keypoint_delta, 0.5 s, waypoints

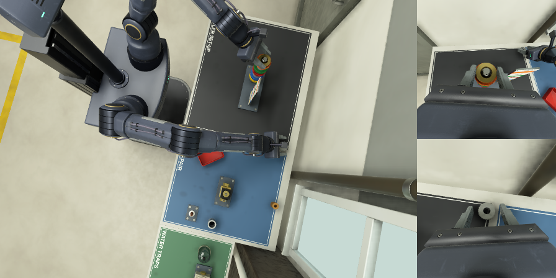R 336 1225 85, 71 71 1, 1 0 -100, 62. L 212 1004 397, 66 70 -27, -37 0 -93, 47. Base. Camera 1252, 0 100 9, 100 0 0

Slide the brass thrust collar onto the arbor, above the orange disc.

R503509500501499442499499558 L500501500494501487505501515 B500500500
